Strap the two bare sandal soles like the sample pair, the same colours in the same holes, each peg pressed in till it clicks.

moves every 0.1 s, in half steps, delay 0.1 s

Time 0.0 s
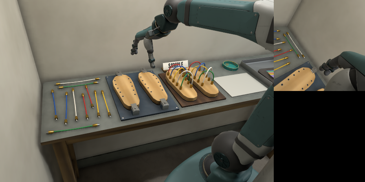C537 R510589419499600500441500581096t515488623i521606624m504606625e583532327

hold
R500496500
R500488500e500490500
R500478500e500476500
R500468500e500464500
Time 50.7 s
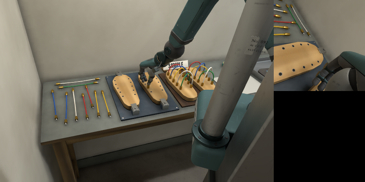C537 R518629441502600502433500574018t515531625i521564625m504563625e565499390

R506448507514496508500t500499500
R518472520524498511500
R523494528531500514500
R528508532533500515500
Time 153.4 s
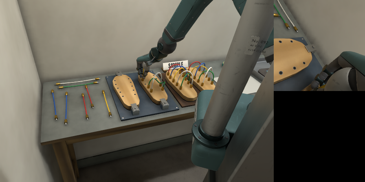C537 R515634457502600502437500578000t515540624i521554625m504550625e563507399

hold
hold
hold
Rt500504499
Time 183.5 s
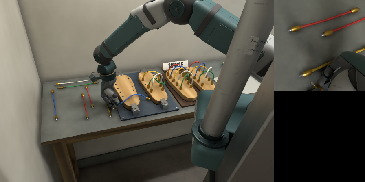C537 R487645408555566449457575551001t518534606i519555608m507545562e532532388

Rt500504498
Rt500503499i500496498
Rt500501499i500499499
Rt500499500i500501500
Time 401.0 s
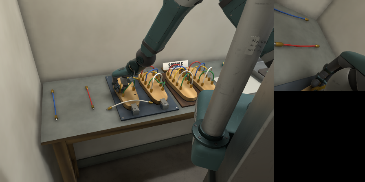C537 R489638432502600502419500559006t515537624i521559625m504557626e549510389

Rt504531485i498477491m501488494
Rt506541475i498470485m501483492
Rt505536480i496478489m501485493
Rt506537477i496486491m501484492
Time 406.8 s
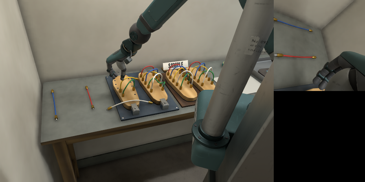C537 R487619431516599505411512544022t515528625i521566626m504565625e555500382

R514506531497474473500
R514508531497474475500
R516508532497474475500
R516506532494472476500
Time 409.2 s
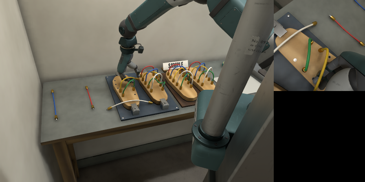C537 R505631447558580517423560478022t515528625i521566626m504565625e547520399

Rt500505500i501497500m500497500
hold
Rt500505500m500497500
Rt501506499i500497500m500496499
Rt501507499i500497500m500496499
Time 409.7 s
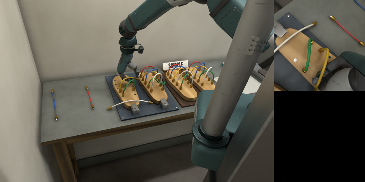C537 R505631447558580517423560478015t515533625i522563626m504562625e547520399

Rt501507499i500497500m500496499
Ri500496499m500496499
Ri499495499m500496499
Rm500496499
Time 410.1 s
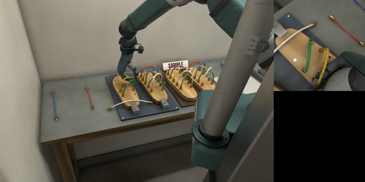C537 R505631447558580517423560478004t516540624i522559625m504558624e547520399

Ri499496499m501496499
Ri500495499m501496499
Rm500496499
Ri500495498
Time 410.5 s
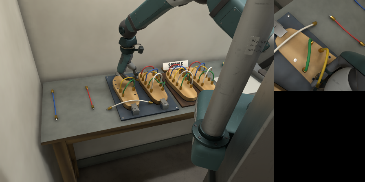C537 R505631447558580517423560478000t516540624i521556625m505553623e547520399

R501490498502500501500i499494498
R501474498
R500464500506506507500
R497466501512516513500i500495498
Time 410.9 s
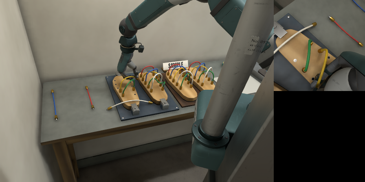C537 R505629447558580517423560478000t516539624i521555625m504550622e548518398

R497474501516522519500
R496486500517526524500
R496494500517526524500
R496496500516526525500
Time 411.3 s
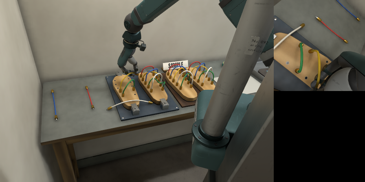C537 R504624447550585518414551495000t516539624i521555625m504550622e553510394

R496496500515524527500
R496498500515524527500
R496498500515522529500
R496500500515522529500
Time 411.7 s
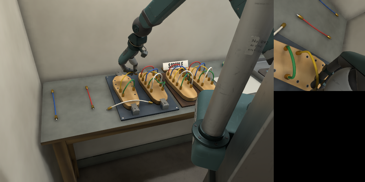C537 R502623448537591520407534516000t516539624i521555625m504550622e556505391

R496502499514520531500
R496502499514520531500
R494504498513518533500
R494504498513516533500
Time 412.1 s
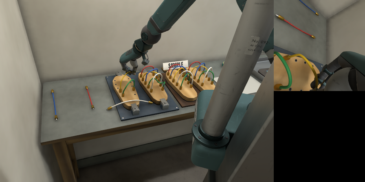C537 R501624448520595525406511533000t516539624i521554625m504550622e559502389

R494506498513516533500m501500500
R496506500512516535500
R497508501508516535500
R499508502502518533500
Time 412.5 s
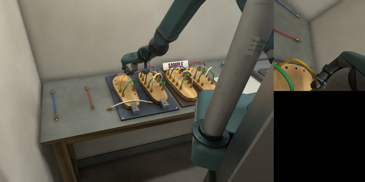C537 R499625448500595533411485544000t516539624i521554625m505550622e558503389

R500508504495520530500
R503506508489522528500
R505506508484524526500
R505506508480524524500
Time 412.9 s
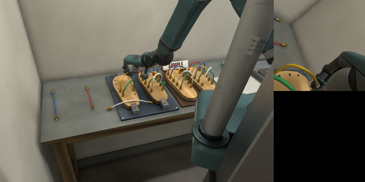C537 R498626449484594532424468556000t516539624i521554624m505550622e557506392

R505512508479524522500
R506520507481522521500
R502520505486514514500
R501512503493506506500
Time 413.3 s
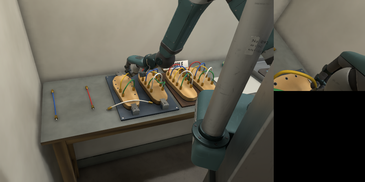C537 R499629450473594522440466573000t516539624i521554624m505551622e556508395

hold
hold
R502500501500500500500
hold
R503500499497504503500
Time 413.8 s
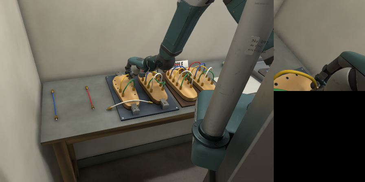C537 R499630450471594520443467575000t516539624i521554624m505551622e556509396

R503500497490510509500
R503500497485514516500
R505502498485516518500
R506502496483516517500
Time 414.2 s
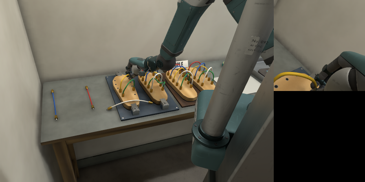C537 R499630450467593516450468581000t516539624i521554624m505551622e556509396

R506502496483516515500
R505500498487512512500
hold
hold
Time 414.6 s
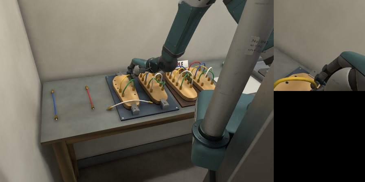C537 R500631449458590511463472589000t516539624i521554624m505551622e556510397

R500500500500500500500
hold
R501502498
R503504497
R503506497
R501508498
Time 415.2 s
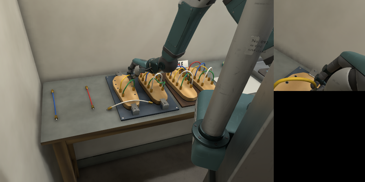C537 R500631449458590510463473589000t516539624i521554624m505551622e556510397

R498510499
R496512499
R497508503499498497500m499499499
R501506509499496491500m499499499
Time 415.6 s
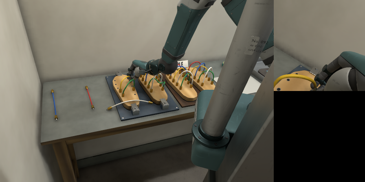C537 R500633448458590510463473589000t516539624i521553624m505551622e555511398

R501504515498494482500
R502504518497490475500
R502502518496486471500m500499500
R501502513494484470500m500499500
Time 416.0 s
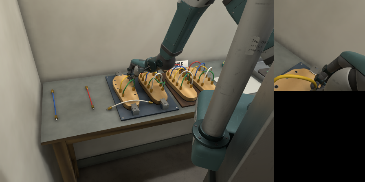C537 R500633451467594508457478587000t516539624i521552624m504549621e556510397

R499504508496482471500
R496504505499478470500
R497504503500476472500
R497504501500480478500
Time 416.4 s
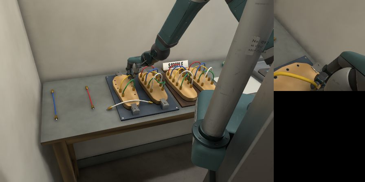C537 R500633452487599503442490581000t516538625i521552624m504548621e557509396

R497504501500484483500
R497504501501484485500
R500504500500488489500
R500504500500494494500
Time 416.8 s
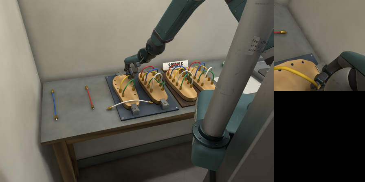C537 R500633452499600502432498573000t516538625i521552624m504548621e557509396

R502504501
hold
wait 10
R502508501
R504512501
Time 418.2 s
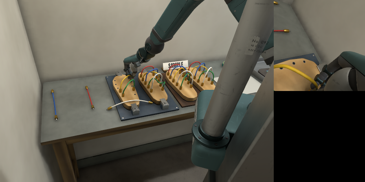C537 R500633452502600503430500571000t516538625i521552624m504548621e557509396

R504514500
R504514500t500504499i499497499
Rt500507498i499495498
Rt500508498
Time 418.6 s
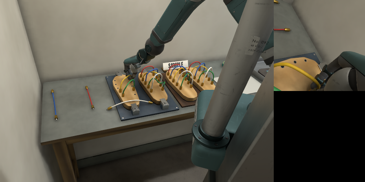C537 R500634452502600503430499571000t516538625i521552624m504548621e556509396

Rt500509498
Rt500509497
Rt500511496
R501508503
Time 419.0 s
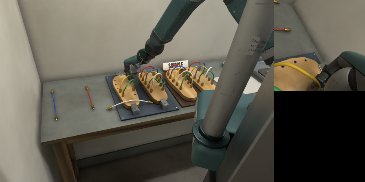C537 R500634452502600503430499571000t516540624i521553624m504548621e556509396

R500508504
R503512503
R503516503
R504520501
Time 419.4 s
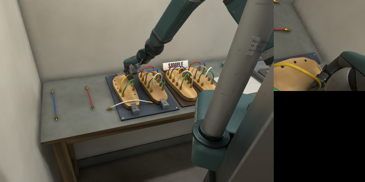C537 R500635452502600503430499571000t515541624i521553624m504548621e556510397

R504520501
Rt500507498i500498499
hold
hold
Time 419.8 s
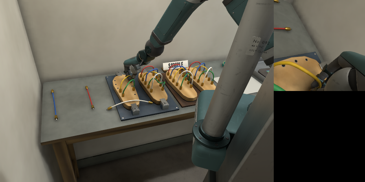C537 R500636452502600503430499571000t516541624i521553624m504548621e555511397

R502508501t500498501i500504502m500503505
R501502503
R499498502i500503501m500501504
R500494500t499500500m500498502
R500492500t499505499i500497499m500501500
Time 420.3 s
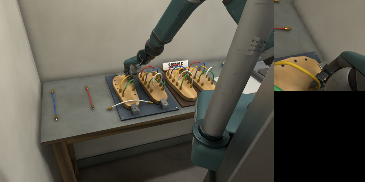C537 R500635453502600502430500571001t516538625i521557626m504550625e556510397

R502492501t500506498i500496499m500500499
Rt500506498i500496499
R500496500
hold
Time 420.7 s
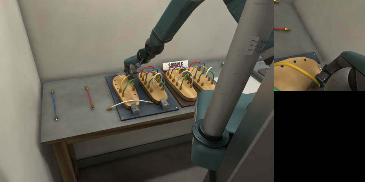C537 R501634453502600502430500571000t516540625i521555625m504550625e556509396

hold
R497498503
R498494506t500501499i500501500m500504500
R506484513500502500500t500494500i500507501m500511501
